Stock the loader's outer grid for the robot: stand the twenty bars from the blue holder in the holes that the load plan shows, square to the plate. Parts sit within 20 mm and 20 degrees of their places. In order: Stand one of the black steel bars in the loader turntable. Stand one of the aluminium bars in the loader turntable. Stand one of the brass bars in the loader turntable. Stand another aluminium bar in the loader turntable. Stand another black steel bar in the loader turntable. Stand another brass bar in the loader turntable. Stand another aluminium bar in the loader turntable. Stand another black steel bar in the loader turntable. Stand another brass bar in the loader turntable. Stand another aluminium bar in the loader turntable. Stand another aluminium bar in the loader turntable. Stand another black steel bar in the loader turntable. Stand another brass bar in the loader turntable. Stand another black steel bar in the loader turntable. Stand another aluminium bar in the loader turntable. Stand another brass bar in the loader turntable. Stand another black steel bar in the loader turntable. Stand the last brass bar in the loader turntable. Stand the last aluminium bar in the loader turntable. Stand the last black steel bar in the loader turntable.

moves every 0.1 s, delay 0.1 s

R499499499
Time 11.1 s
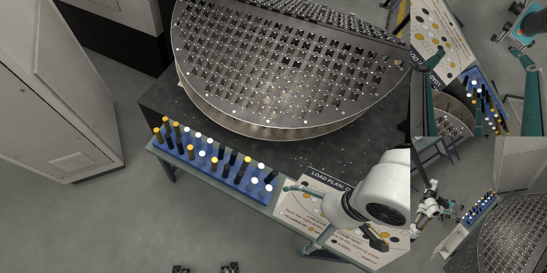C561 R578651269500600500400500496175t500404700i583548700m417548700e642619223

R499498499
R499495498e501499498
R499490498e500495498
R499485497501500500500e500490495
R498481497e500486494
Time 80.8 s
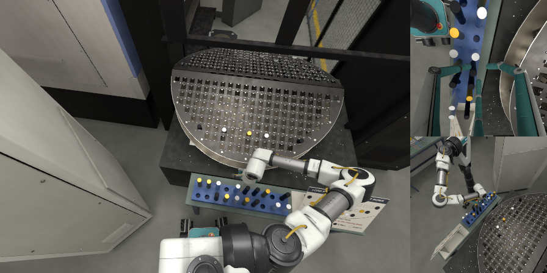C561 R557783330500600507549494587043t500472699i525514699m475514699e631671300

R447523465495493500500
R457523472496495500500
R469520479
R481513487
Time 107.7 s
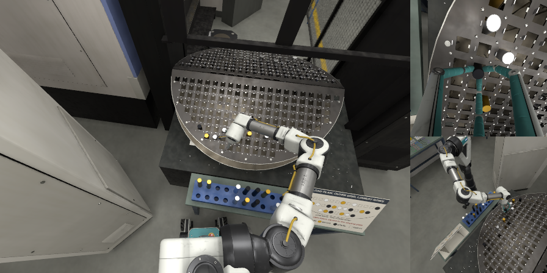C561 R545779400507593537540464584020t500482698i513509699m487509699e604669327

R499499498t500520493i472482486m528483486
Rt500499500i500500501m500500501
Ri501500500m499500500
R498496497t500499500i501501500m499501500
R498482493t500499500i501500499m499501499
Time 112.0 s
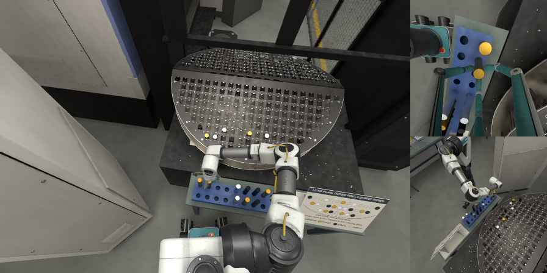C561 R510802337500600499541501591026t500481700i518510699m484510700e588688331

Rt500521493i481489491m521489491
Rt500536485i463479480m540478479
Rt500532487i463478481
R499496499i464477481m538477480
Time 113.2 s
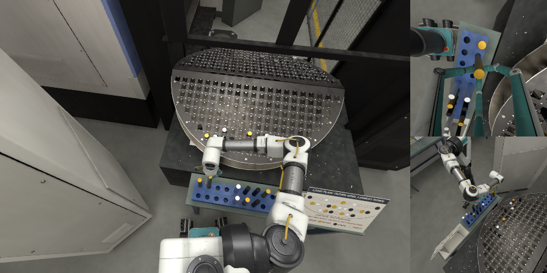C561 R511777338500600500541500591020t500484698i515509699m486509699e594675332

R536448532502500499500e534467486
R540454537502500499500e535470483
R544460540502500499500e535475480
R545464543502500499500e532477480
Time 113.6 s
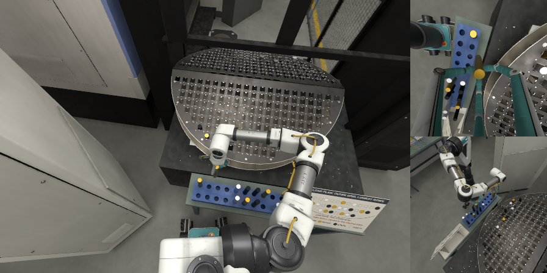C561 R521761348501600502541498591020t500484698i515509699m487509699e604664329

R546468544503500499500e529481480
R547470544e527484480
R548471544503500499500e522487482
R548472545503500499500e520488483
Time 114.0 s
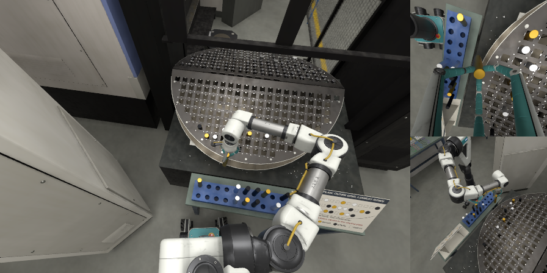C561 R535751362501600504541496591020t500484698i515509699m487509699e613658323

R546474548503500499500e515489487
R543478550503500499500e508491493
R535487553
R527495553502501499500t500540482
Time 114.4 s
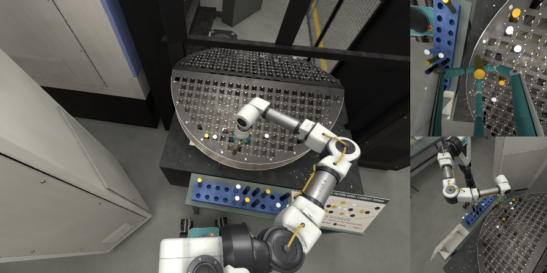C561 R550744378502600507541493591020t500484698i515509699m487509699e617654319

R517501547
R509503536
R504501521502500500500
hold
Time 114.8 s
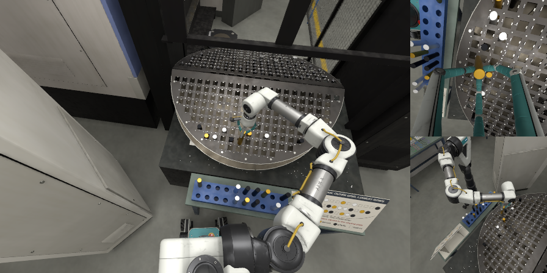C561 R558744393502600507542492591020t500484698i515509699m487509699e613655322

hold
R499496499
hold
hold
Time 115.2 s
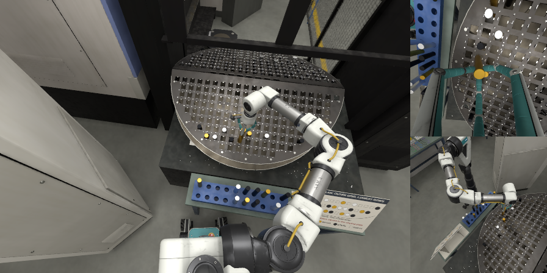C561 R558745396502600509542491590020t500484698i515509699m487509699e613655322

hold
hold
R498495498
hold
R498495498
hold
Rt500539482i449469466
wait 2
R500500498
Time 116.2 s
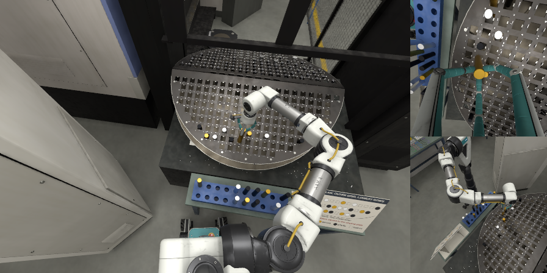C561 R558745396502600509542491590020t500484698i515509698m487509699e613655322

R500503498
R501506499
R500505501
R500502504501500500500
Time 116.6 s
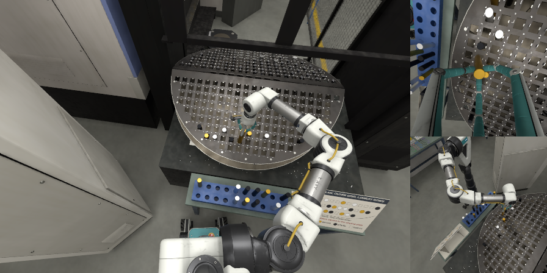C561 R558747396502600509542491590020t500484698i515509698m487509699e613656322

R500500506502500499500
R499503500506500499500
R498511492511500498500
R497524485516500497500
